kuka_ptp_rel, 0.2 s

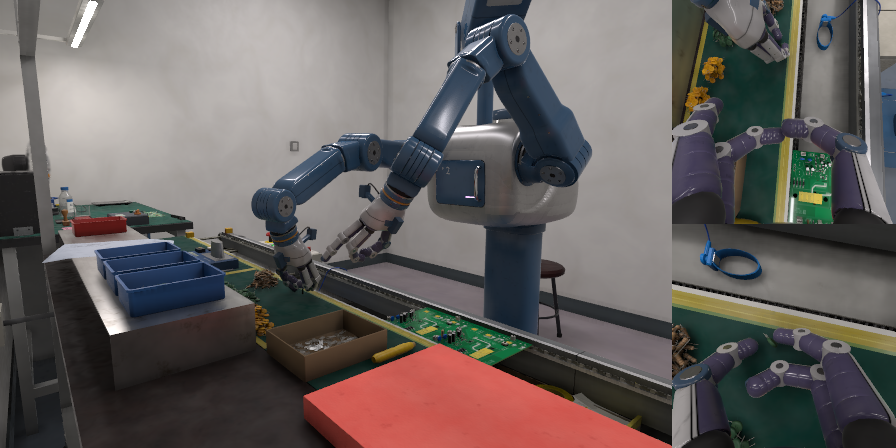R joints 101 -16 35 1 -89 -90, 598 -98 91, -40 -14 -91, -26 96 -3, 8, tips 0 -37 139, 12 -3 139, -12 -22 98. L joints 141 -6 100 58 -47 -40, 570 64 197, 10 -56 -82, -99 -4 -10, 29, tips 0 6 126, 12 -74 147, -12 -6 129. Torso joints 608. Camera 1102 716 394, -58 -80 -15, -81 59 -1

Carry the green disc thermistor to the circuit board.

R: PTP_REL {A1 2.78, A2 -0.05, A3 2.53, A4 0.80, A5 -0.02, A6 0.14}
R: GRIP(7.9)
L: PTP_REL {A1 -0.83, A2 0.17, A3 -1.23, A4 -0.31, A5 -1.08, A6 0.97}
L: GRIP(29.0)
